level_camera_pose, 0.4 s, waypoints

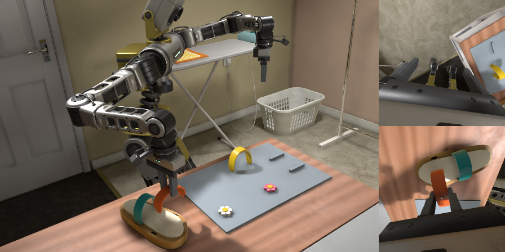R -100 601 840, 0 100 1, -73 0 68, 29. L 282 485 1462, 0 100 0, -22 0 -98, 110. Base. Camera 733, -3 43 90, 100 7 0
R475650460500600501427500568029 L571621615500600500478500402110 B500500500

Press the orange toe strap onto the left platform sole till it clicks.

R470659453500600500423500563019
